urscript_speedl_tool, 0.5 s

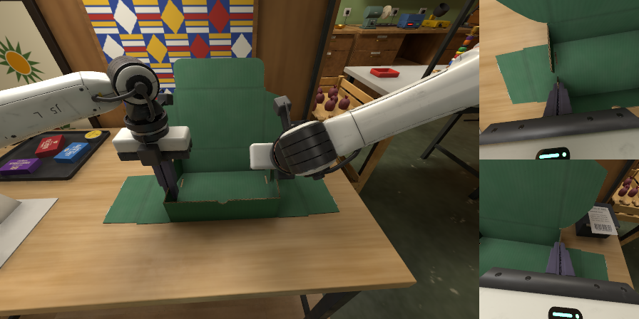R 79 336 394, -4 69 72, 100 0 6, 2. L -161 357 304, 0 100 0, 100 0 5, 2. Base. Camera 1184, 0 64 76, 100 0 0

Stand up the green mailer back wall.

speedl(in_tool([-0.049, -0.001, -0.004, 0.00, 0.49, 0.00]), a=5) # right
rq_move(255) # right
speedl(in_tool([0.000, 0.000, 0.000, 0.00, 0.00, 0.00]), a=5) # left
rq_move(255) # left
set_base([0.000, 0.000, 0.000])
